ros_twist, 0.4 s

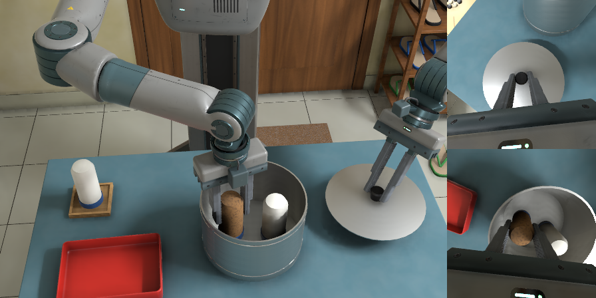R 622 101 98, 0 0 -100, -48 88 0, 49. L 519 404 73, 38 -32 -87, -64 -77 0, 29. Base. Camera 1305 170 965, -70 -8 -71, -10 99 -2

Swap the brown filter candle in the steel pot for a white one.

right_twist: {linear: {x: 0.003, y: -0.004, z: 0.196}, angular: {x: 0.00, y: 0.00, z: 0.00}}
right_gripper: {position: 0.039}
left_twist: {linear: {x: 0.000, y: 0.000, z: 0.000}, angular: {x: 0.00, y: 0.00, z: 0.00}}
left_gripper: {position: 0.000}
cmd_vel: {linear: {x: 0.000, y: 0.000}, angular: {z: 0.000}}
